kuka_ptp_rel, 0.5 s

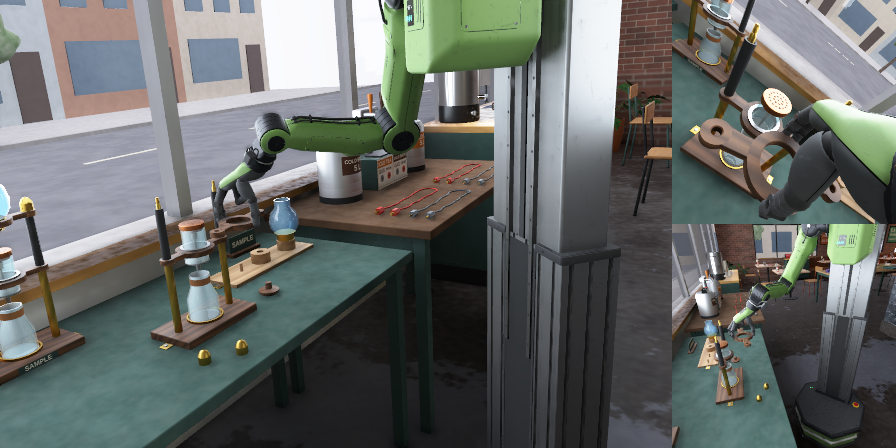R joints -8 30 110 -76 53, 431 -367 260, 1 -2 -100, 75 -67 2, 82, tips 15 -1 124, 24 97 125, 6 97 125, -10 43 56. Torso joints 884. Base. Camera 458 905 595, -18 -94 -28, -97 21 -7

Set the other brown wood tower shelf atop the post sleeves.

PTP_REL {A1 17.60, A2 -0.47, A3 -1.39, A4 -17.67, A5 -2.06}
GRIP(67.5)
